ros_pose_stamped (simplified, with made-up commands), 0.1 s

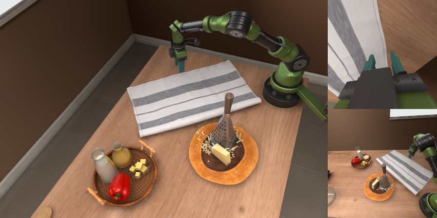R 382 -310 62, 0 0 -100, -5 -100 0, 46. Camera 712 646 957, -14 -62 -77, -94 32 -9
pose: {position: {x: 0.3823, y: -0.3103, z: 0.0623}, orientation: {x: 1.000, y: -0.023, z: 0.000, w: 0.001}}
gripper: {position: 0.0460}

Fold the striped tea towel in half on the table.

pose: {position: {x: 0.3822, y: -0.3104, z: 0.0573}, orientation: {x: 1.000, y: -0.023, z: 0.000, w: 0.001}}
